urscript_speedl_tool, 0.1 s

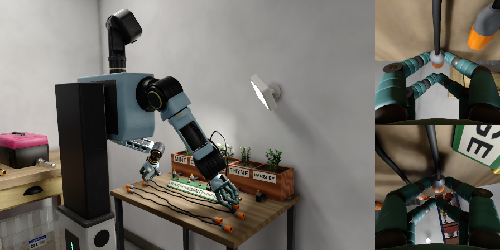R 187 471 1138, 56 75 -37, 70 -18 69, 15, tips 18 -14 130, 19 17 131, -19 3 128, -19 -8 128. L -247 472 1555, -37 79 48, -76 3 -64, 14, tips 19 15 129, 19 -15 130, -19 -5 127, -19 5 127. Base. Camera 1305, 0 11 99, 100 2 0

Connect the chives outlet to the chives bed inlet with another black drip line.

speedl(in_tool([-0.013, 0.007, -0.070, 0.00, 0.25, 0.87]), a=5) # right
rq_move(255) # right
set_thumb([0.000, 0.000, 0.000]) # right
set_index([0.000, 0.000, 0.000]) # right
set_middle([0.000, 0.000, 0.000]) # right
set_ring([0.000, 0.000, 0.000]) # right
speedl(in_tool([-0.060, -0.017, -0.033, 0.04, 0.89, -0.33]), a=5) # left
rq_move(254) # left
set_thumb([0.000, 0.000, 0.000]) # left
set_index([0.000, 0.000, 0.000]) # left
set_middle([0.000, 0.000, 0.000]) # left
set_ring([0.000, 0.000, 0.000]) # left
set_base([0.000, 0.000, 0.00])
